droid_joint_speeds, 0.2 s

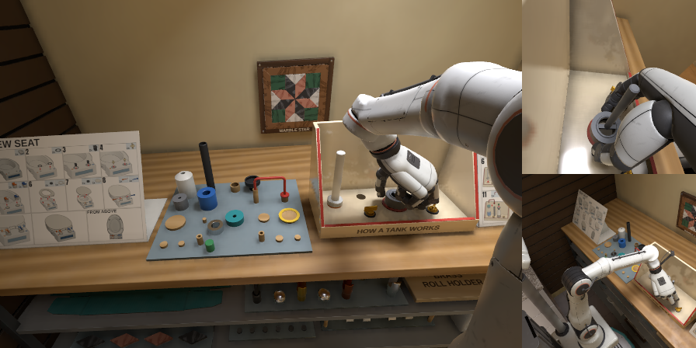R joints 1 4 110 -61 83 110, 555 -149 65, 31 -3 -95, -41 -91 -10, 58, tips 21 28 177, 34 106 178, 9 108 178, -14 58 86, -31 57 78. Torso joints 357. Base. Camera -14 215 531, 84 1 -54, -2 -100 -5

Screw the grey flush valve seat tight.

[0.36, -0.58, 0.62, 0.52, -1.54, -1.19, 0.54, 0.000, -0.006, 0.000, 0.000, 0.000, 0.000, 0.000, 0.000, 0.000, 0.000, 0.000, 0.007, -0.001, -0.002, 0.008, 0.000, 0.000, 0.000, 0.00]
